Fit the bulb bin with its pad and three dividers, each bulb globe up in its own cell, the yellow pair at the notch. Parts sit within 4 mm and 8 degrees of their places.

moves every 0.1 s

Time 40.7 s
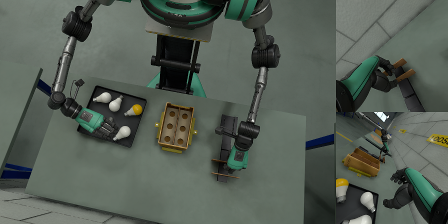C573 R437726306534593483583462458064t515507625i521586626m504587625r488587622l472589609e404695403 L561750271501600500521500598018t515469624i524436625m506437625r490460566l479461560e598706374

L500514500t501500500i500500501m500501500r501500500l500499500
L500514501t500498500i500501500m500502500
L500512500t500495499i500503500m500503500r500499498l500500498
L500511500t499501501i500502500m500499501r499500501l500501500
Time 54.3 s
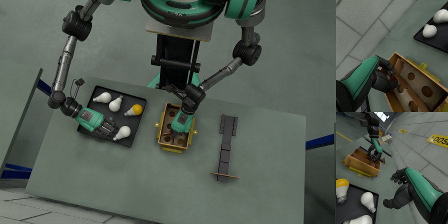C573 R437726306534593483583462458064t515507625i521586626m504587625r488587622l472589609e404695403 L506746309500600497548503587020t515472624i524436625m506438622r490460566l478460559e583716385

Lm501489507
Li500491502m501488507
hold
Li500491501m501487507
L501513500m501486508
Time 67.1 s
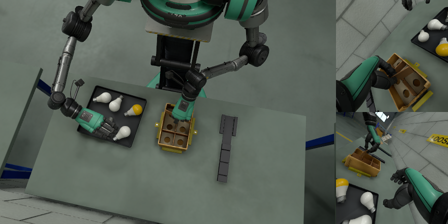C573 R437726306534593483583462458064t515507625i521586626m504587625r488587622l472589609e404695403 L507735320499600499545502589000t515461624i524448626m507448625r490457556l478458551e590713383

L501505499497500503500
L501505500498500502500
L501505500
L500504500499497500500
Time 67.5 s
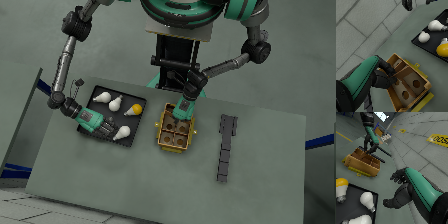C573 R437726306534593483583462458064t515507625i521586626m504587625r488587622l472589609e404695403 L507738319495600495545507589000t516461624i524448626m507448625r490457556l478458551e592713386

L500503500500493500500e495502502
L500502500500490500500
L500501500500488500500
L499501501500488500500
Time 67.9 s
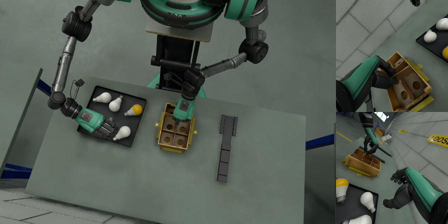C573 R437726306534593483583462458064t515507625i521586626m504587625r488587622l472589609e404695403 L507739319496600494533507594000t516461624i524448626m507448625r490457556l478458551e589715388

L499501500500488500500
L500502500500490499500
L500503500500494499500
L500504500
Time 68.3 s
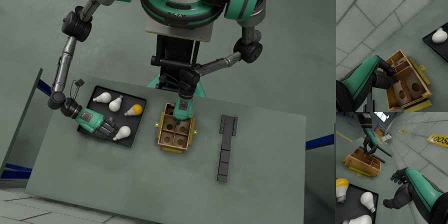C573 R437726306534593483583462458064t515507625i521586626m504587625r488587622l472589609e404695403 L507740319497600493519507598000t516461624i524448626m507448625r490457556l478458551e585716389

L501505500500499500500
L501506500
L500506500
L499505500
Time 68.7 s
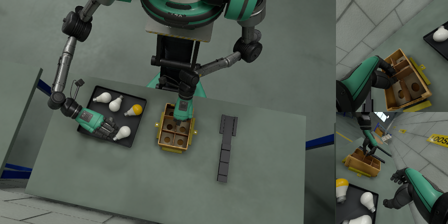C573 R437726306534593483583462458064t515507625i521586626m504587625r488587622l472589609e404695403 L507742319497600493518507598000t516461624i524448626m507448625r490457556l478458551e585717390

L500500500
hold
hold
L500500500
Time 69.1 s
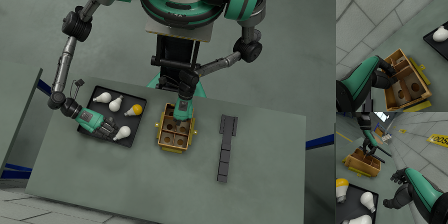C573 R437726306534593483583462458064t515507625i521586626m504587625r488587622l472589609e404695403 L507742319497600493519507598000t516461624i524448626m507448625r490457556l478458551e585717390

Lt502489496m499505498
hold
Lt502487495i498507497m499506497
L500502500t503481492i497510496m499509496
L500505500t503480491m499510495
L500508501t503479491i498511495
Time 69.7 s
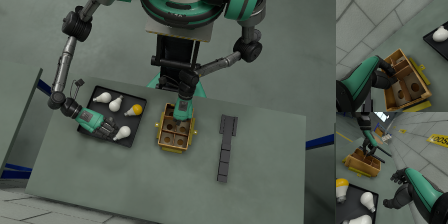C573 R437726306534593483583462458064t515507625i521586626m504587625r488587622l472589609e404695403 L507742319497600493519507598000t516460624i523448626m508448625r490457556l478458551e585717390

L500510501m498510495
L501512501501500500500
L501513500
hold
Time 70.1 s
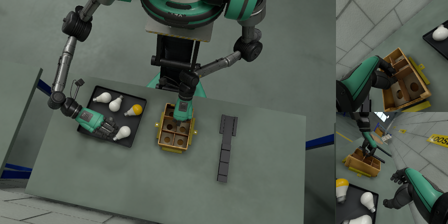C573 R437726306534593483583462458064t515507625i521586626m504587625r488587622l472589609e404695403 L507745319496600493519507598000t516460624i525448625m506448625r490457556l478458551e585717391

L500508501
hold
hold
L500500499500500500500
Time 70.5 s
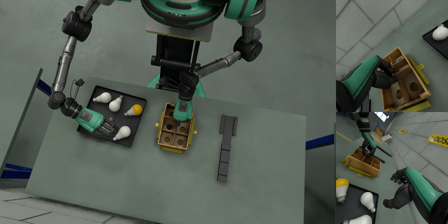C573 R437726306534593483583462458064t515507625i521586626m504587625r488587622l472589609e404695403 L507745319497600493519507598000t516460624i525448625m506448625r490457556l478458551e585717391

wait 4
L500500500
hold
hold
hold
Lt502483494i497509497m499508497
Lt501494498i499503499m500503499
Lt500501500i500499500m500499500
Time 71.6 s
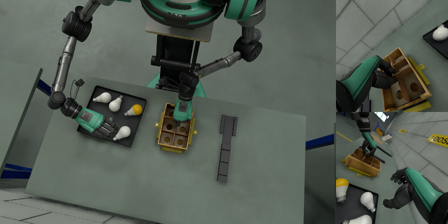C573 R437726306534593483583462458064t515507625i521586626m504587625r488587622l472589609e404695403 L507745319497600493519508598000t516461624i525448626m506448626r490457556l478458551e585717391

Lt500501500
Lt500501500i500498500m500498500
Lt500502500i500498500m500498500
Lt500504500i500494500m500495500r500501501l500500501
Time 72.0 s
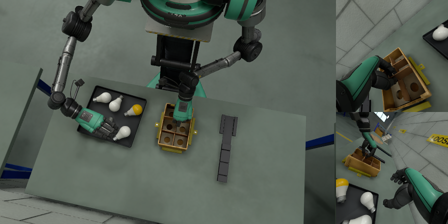C573 R437726306534593483583462458064t515507625i521586626m504587625r488587622l472589609e404695403 L507745319497600493519507598004t516463624i525445626m507445626r490457556l478458551e585717391

Lt500505500m500495500r500502504l501502503
Lt500502500i499496500l501503504
Lr500501506l500501504
L500499500t500501500i499498500m500498499l500500503
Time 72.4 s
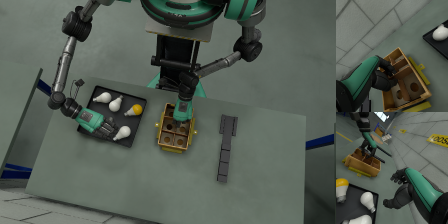C573 R437726306534593483583462458064t515507625i521586626m504587625r488587622l472589609e404695403 L507745319497600493519507598012t516467624i524440626m507440626r490459561l478460556e585717391

L500495501501500500500t499505500i500494500m500494499r500500502l500500503
L501491502i500495500r500500502
L501486501r500500502
L500482500l501500501
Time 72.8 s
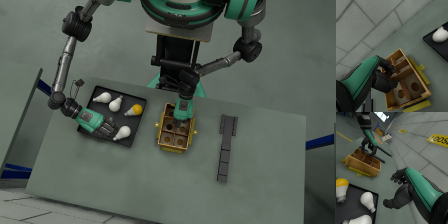C573 R437726306534593483583462458064t515507625i521586626m504587625r488587622l472589609e404695403 L507741319496600494519507598022t515471624i524435626m507435625r490459564l478460558e585717390

L499483501500498500500r500500502l501500501
L499488502501495500500
L499494505502490499500r500501501
L499497507503486499500l500501501
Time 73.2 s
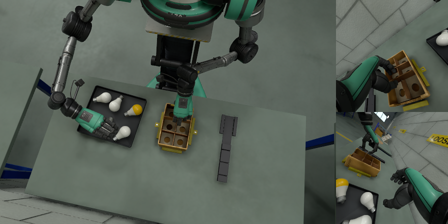C573 R437726305534593483583462458064t515507625i521586626m504587625r488587622l472589609e404695403 L507736321497600495508505600022t515471624i524435626m507435625r490460566l478460559e581718390

L499499508503484499500
L498499508503484498500
L499499506503487498500
L499499504502491499500
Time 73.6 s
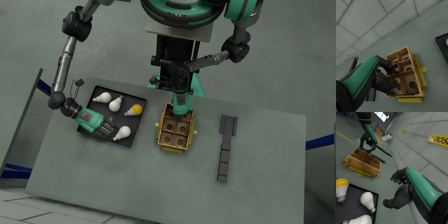C573 R437726306534593483583462458064t515507625i521586626m504587625r488587622l472589609e404695403 L506736324499600499488501599022t515471624i524435626m507435625r490460566l478461560e572719391

L500500502501495500500
hold
hold
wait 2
L500504499
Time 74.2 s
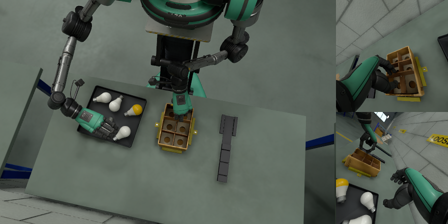C573 R437726306534593483583462458064t515507625i521586626m504587625r488587622l472589609e404695403 L506736324499600500485500599022t515471624i524435626m507435625r490460566l478461560e571720392

L500509499
L500511499499500499500
L500510500
L500509501
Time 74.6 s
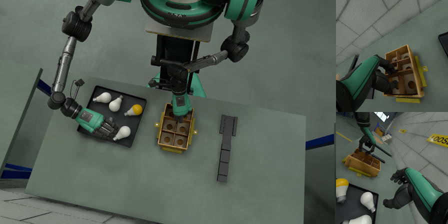C573 R437726306534593483583462458064t515507625i521586626m504587625r488587622l472589609e404695403 L506739324500600499485501599022t515471624i524435626m507435625r490460566l478461560e571720393

L500508501
L500509502
L501512502
L501514501i500497500m500499501
